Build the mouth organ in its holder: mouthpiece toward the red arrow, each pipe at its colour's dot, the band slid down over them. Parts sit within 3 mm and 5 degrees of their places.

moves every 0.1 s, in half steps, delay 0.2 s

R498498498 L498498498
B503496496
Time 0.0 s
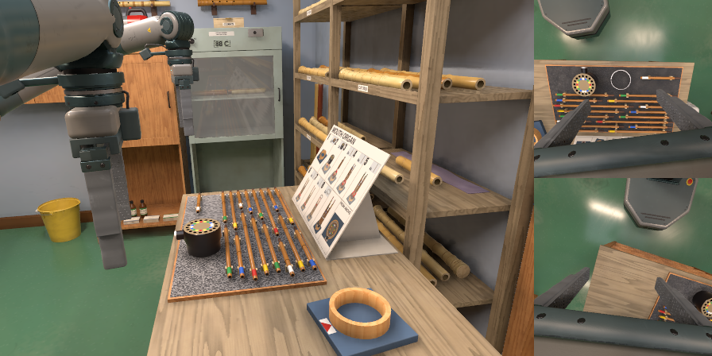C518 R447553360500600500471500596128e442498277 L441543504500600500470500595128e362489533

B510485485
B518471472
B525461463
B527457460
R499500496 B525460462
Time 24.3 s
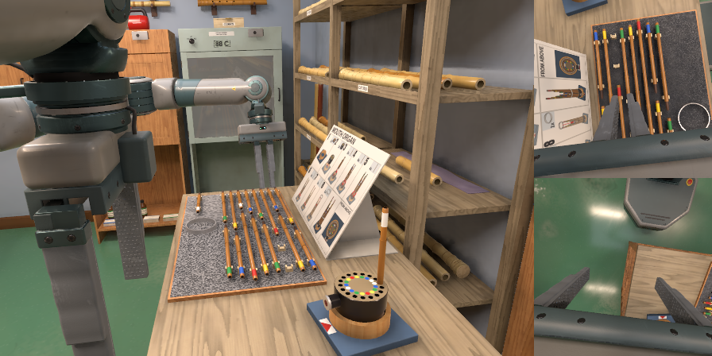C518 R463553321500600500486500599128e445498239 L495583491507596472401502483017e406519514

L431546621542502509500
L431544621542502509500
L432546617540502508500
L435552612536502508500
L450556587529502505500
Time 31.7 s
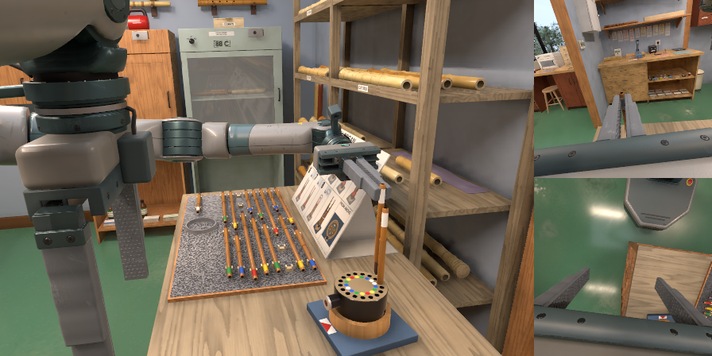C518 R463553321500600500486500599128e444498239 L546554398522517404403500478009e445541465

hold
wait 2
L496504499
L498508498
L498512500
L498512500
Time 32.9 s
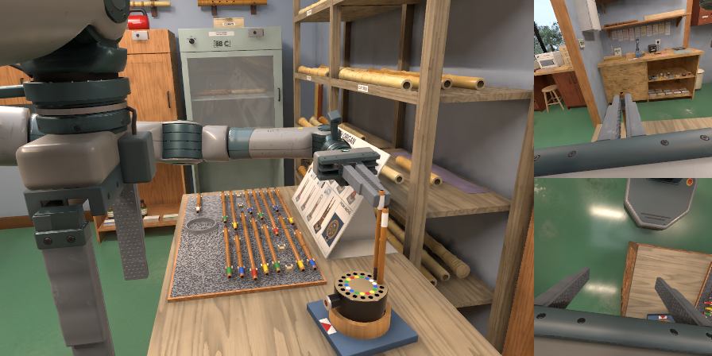C518 R463553321500600500486500599128e444498239 L546558399522517404403500478009e445543465

L494530499
L494520499
L496510499
hold
hold
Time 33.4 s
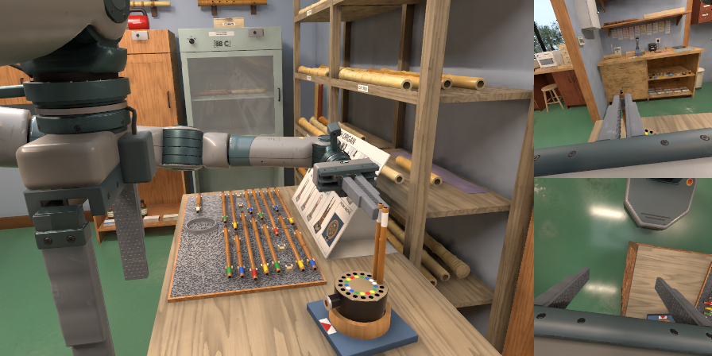C518 R463553321500600500486500599128e444498239 L546564399522517404403500478009e446546463

hold
L496500501500500498510
L496500501500500498508
hold
hold
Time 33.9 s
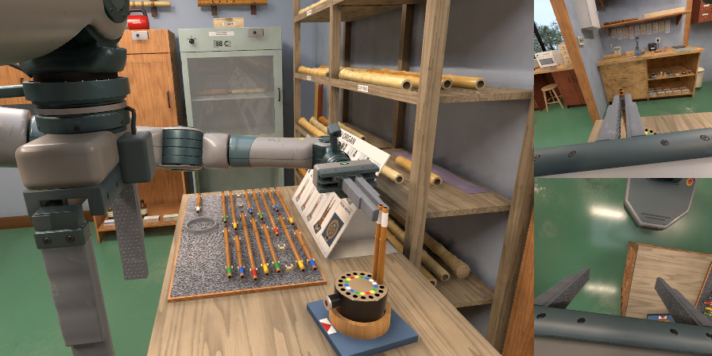C518 R463553321500600500486500599128e444498239 L546564399522517404403500478011e446546462

L494492501
L493474507
L488456516502500502500
L468454540511500502500
L443468562521500505500
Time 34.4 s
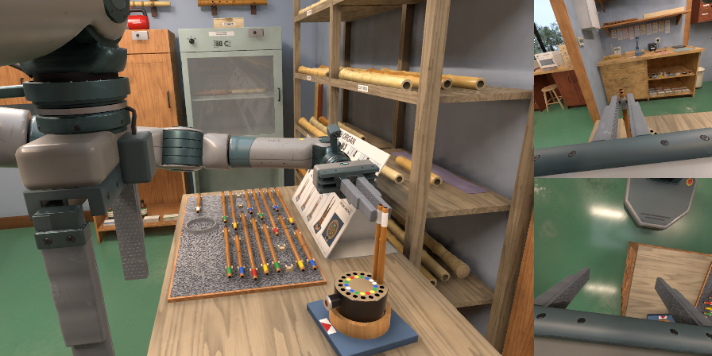C518 R463553321500600500486500599128e444498239 L546564399522517404403501478017e446546463

L421490588532500507500
L409510600538502508500e432452615
L404524605542502509500
L404528605544502509500
L402530605544502509500
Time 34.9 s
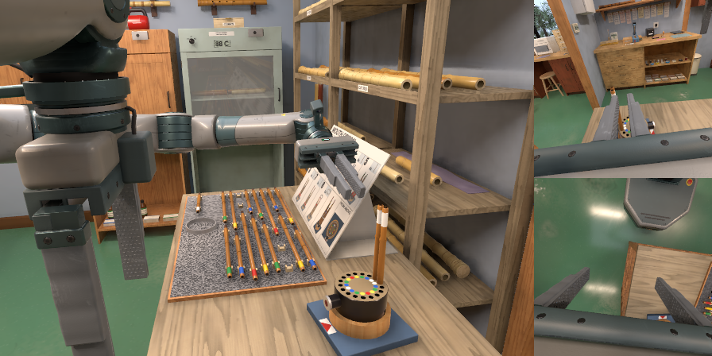C518 R463553321500600500486500599128e444498239 L535559413522533408403501477017e436539484

L402530605544504509500
L402530607544504509500
Re503502506 L404532607546504511500e436450555
L404534609546502511500e437452549
L402534607544502511500e438456545
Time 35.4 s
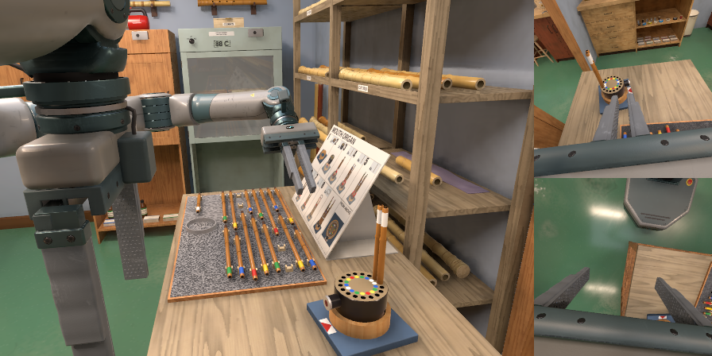C518 R463553321500600500486500599128e445498239 L515565435518562423402502479017e419528504

L404534609544502509500
L404534609544504509500
L404536609544504509500
L404538607544502511500
L406538607544502511500
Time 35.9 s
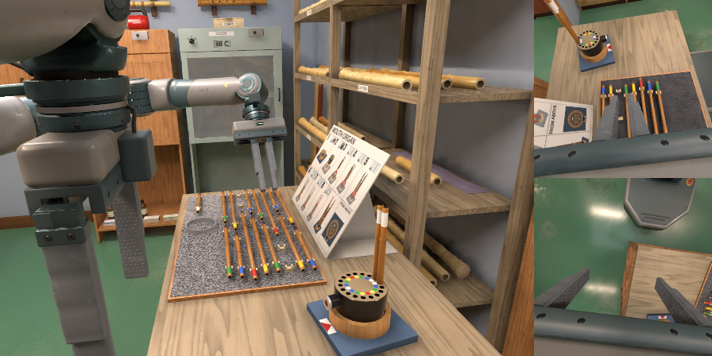C518 R463553321500600500486500599128e444498239 L495573459513584447402503481017e403519515

L406538607544502511500
L406538607542502509500e439494526
L406538607542502509500e437494525
L406540607542502509500
L406542607544502509500
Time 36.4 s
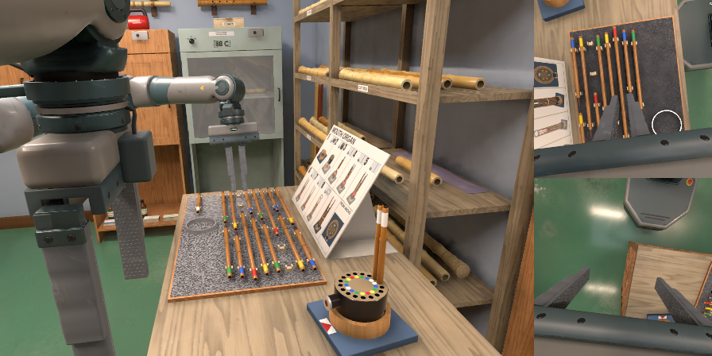C518 R463553321500600500486500599128e444498239 L475582483506597477401503483017e389517522

L408542606544502509500
L410540606542500509500
L408542606542500509500
L410542604542500509500
L413546597540502510500
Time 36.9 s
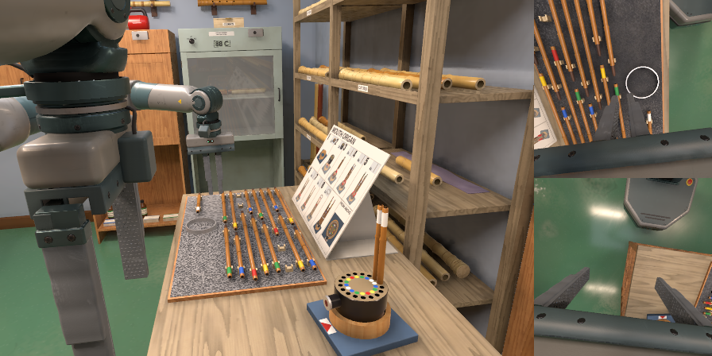C518 R463553321500600500486500599128e445498239 L456591506501600508401502485017e374519527

L421548588536502508500
L445554560525502506500e474512502
L471552531515500504500
L489538510
hold
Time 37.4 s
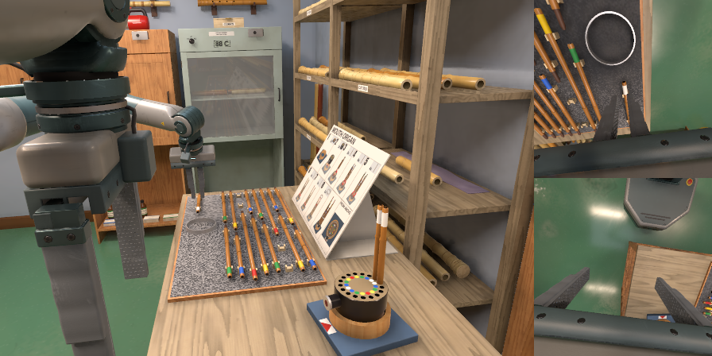C518 R463553321500600500486500599128e445498239 L439602527496594534401500486017e362524530

hold
hold
hold
hold
hold
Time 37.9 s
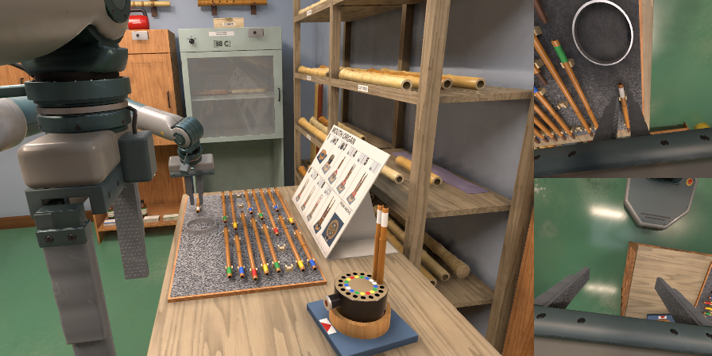C518 R463553321500600500486500599128e445498239 L438607528495593537401500486017e363524530

hold
L501496496
L503496495
hold
L500498498
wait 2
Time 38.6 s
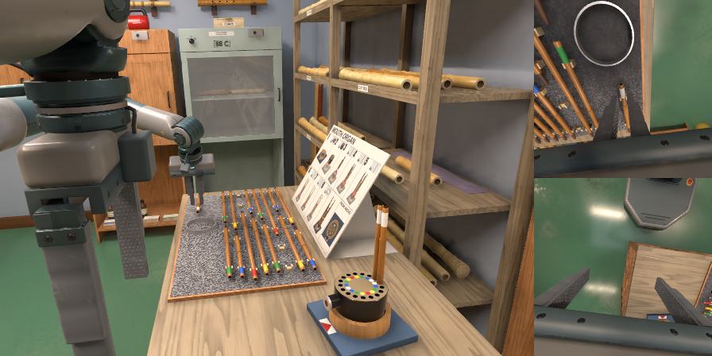C518 R463553321500600500486500599128e445498239 L438607528495593537401500486017e363524530

L498514498
L497530496
L497542496
L500538498
L500526498
hold
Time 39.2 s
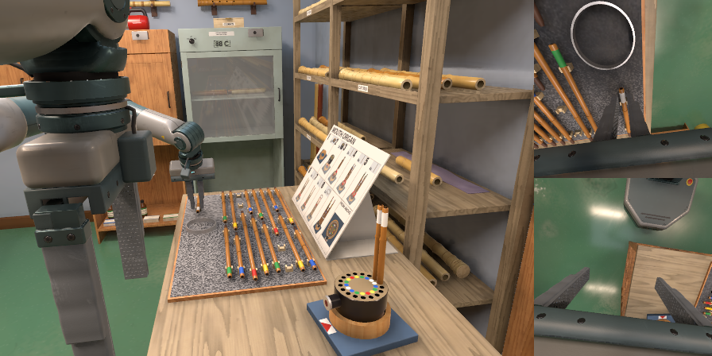C518 R463553321500600500486500599128e445498239 L438611528495593537401500486017e364525530

hold
hold
L498498498500500500483
hold
hold
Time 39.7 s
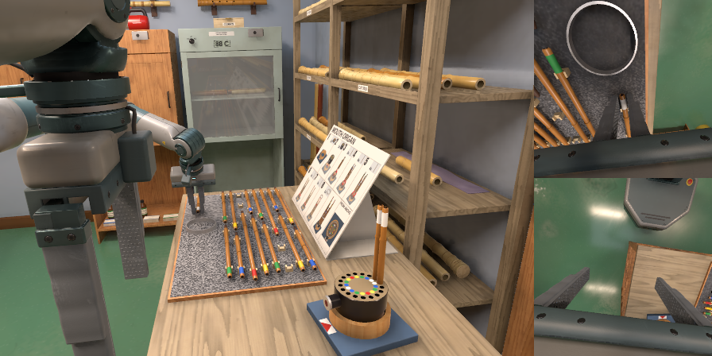C518 R463553321500600500486500599128e445498239 L438615528495593537401500486017e365526530

hold
L498494498
L501474494498500498500
L510450484496500499500
L527432455486502498500
L548424425476504500500
